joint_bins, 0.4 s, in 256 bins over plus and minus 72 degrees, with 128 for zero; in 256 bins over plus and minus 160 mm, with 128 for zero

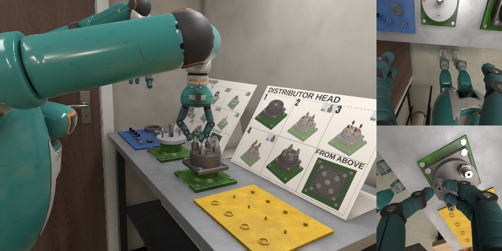R joints 108 39 -84 78 105 -85 86, 515 -48 135, 0 1 -100, 90 -43 -1, 15, tips 0 -17 145, 12 16 147, -12 15 147. L joints 109 64 -67 99 -68 104 -27, 432 173 275, 0 0 -100, 0 -100 0, 126, tips 0 75 145, 12 -74 147, -12 -74 147. Torso joints 478. Base. Camera 109 -726 355, 48 85 -23, 87 -49 2

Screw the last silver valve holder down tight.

125 127 134 126 123 124 44 31 128 128 128 128 128 128 128 128 128 128 128 128 128 128 128 128 255 128 128 128 128 128 128 128 128 128 128 128 128 128
